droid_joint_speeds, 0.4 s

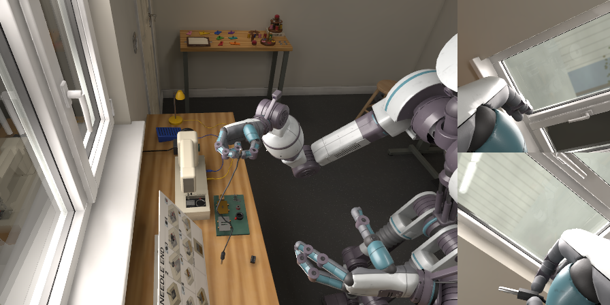R joints 58 12 -17 117 46 -61 84, 729 52 576, 12 99 -7, 99 -12 -3, 1, tips 25 41 133, 27 69 135, 9 56 79. L joints 28 42 28 135 78 -63 99, 574 308 592, 37 -93 7, -90 -33 28, 119, tips 21 14 152, 30 -130 154, 6 -130 154. Torso joints 503. Base. Camera 858 675 1136, -13 -75 -65, -99 12 5

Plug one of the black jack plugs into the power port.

[0.22, 0.04, -0.02, 0.01, 0.02, -0.09, 0.20, 1.00, 0.000, 0.000, 0.000, 0.000, 0.000, 0.000, 0.000, 0.000, 0.000, 0.01, 0.00, 0.00, 0.00, 0.00, 0.00, 0.01, 0.00, 0.000, 0.000, 0.000, 0.000, 0.000, 0.000, 0.000, 0.000, 0.000, -0.002, 0.000, 0.000, 0.000]
